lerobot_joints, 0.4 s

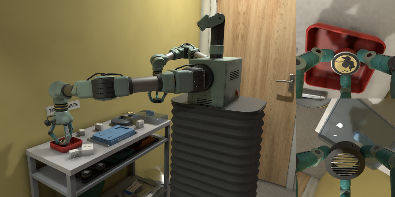R joints 110 29 -107 116 -105 91 -128, 427 -104 135, 0 0 -100, 100 7 0, 51, tips 0 -34 146, 29 16 146, -30 16 146. L joints 87 56 -97 62 -117 97 20, 550 506 33, 0 0 -100, 73 68 0, 39, tips 0 27 146, 24 -14 146, -24 -14 146. Torso joints 366. Base. Camera -373 1147 472, 56 -80 -22, -82 -57 0
{"right_j1.pos": 109.6, "right_j2.pos": 29.4, "right_j3.pos": -107.3, "right_j4.pos": 116.0, "right_j5.pos": -104.9, "right_j6.pos": 90.9, "right_j7.pos": -128.3, "right_grip.pos": 36, "right_thumb_x.pos": 0.0, "right_thumb_y.pos": -33.8, "right_thumb_z.pos": 145.9, "right_index_x.pos": 28.6, "right_index_y.pos": 15.9, "right_index_z.pos": 146.1, "right_middle_x.pos": -29.5, "right_middle_y.pos": 16.5, "right_middle_z.pos": 145.9, "left_j1.pos": 87.1, "left_j2.pos": 55.9, "left_j3.pos": -96.8, "left_j4.pos": 62.0, "left_j5.pos": -116.9, "left_j6.pos": 97.1, "left_j7.pos": 19.7, "left_grip.pos": 27, "left_thumb_x.pos": 0.0, "left_thumb_y.pos": 27.5, "left_thumb_z.pos": 145.6, "left_index_x.pos": 23.5, "left_index_y.pos": -14.1, "left_index_z.pos": 146.0, "left_middle_x.pos": -24.1, "left_middle_y.pos": -13.6, "left_middle_z.pos": 146.2, "t1.pos": 365.9, "forward.pos": 0.0, "left.pos": 0.0, "turn_left.pos": 0.0}

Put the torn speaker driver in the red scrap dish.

{"right_j1.pos": 109.6, "right_j2.pos": 29.4, "right_j3.pos": -107.3, "right_j4.pos": 116.0, "right_j5.pos": -104.9, "right_j6.pos": 90.9, "right_j7.pos": -128.3, "right_grip.pos": 25, "right_thumb_x.pos": 0.0, "right_thumb_y.pos": -12.5, "right_thumb_z.pos": 138.8, "right_index_x.pos": 4.8, "right_index_y.pos": 1.7, "right_index_z.pos": 135.1, "right_middle_x.pos": -5.4, "right_middle_y.pos": 0.6, "right_middle_z.pos": 133.9, "left_j1.pos": 86.7, "left_j2.pos": 55.9, "left_j3.pos": -96.7, "left_j4.pos": 62.0, "left_j5.pos": -116.8, "left_j6.pos": 96.7, "left_j7.pos": 19.8, "left_grip.pos": 34, "left_thumb_x.pos": 0.0, "left_thumb_y.pos": 32.2, "left_thumb_z.pos": 145.9, "left_index_x.pos": 28.3, "left_index_y.pos": -16.6, "left_index_z.pos": 146.3, "left_middle_x.pos": -28.5, "left_middle_y.pos": -16.4, "left_middle_z.pos": 146.4, "t1.pos": 365.9, "forward.pos": 0.0, "left.pos": 0.1, "turn_left.pos": 0.0}
